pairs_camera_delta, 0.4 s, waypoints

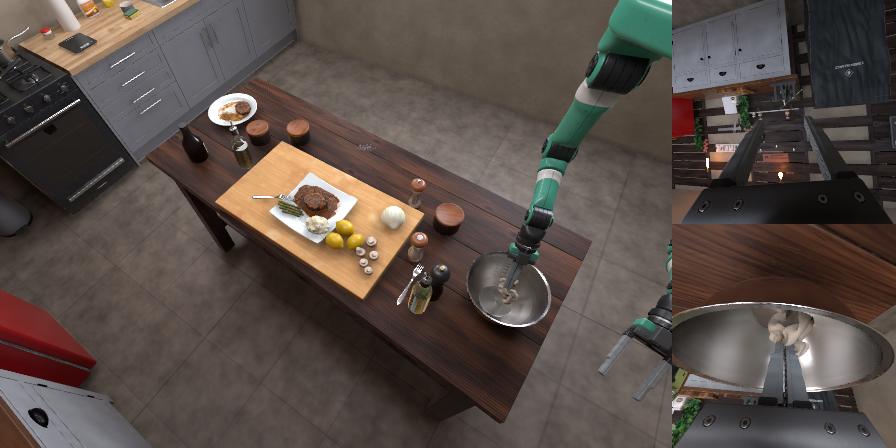R 573 201 1176, -19 90 40, 91 31 -28, 2. L 598 331 741, -65 76 -5, 70 57 -43, 58. Base. Camera 2119, -6 -55 -83

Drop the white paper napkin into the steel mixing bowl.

R: position x=+0 y=+0 z=+0 rotation rx=+0.0 ry=+0.0 rz=-0.1 grip=+40 | L: position x=+0 y=+0 z=+0 | base forward=+0 left=+0 turn_left=+0.0
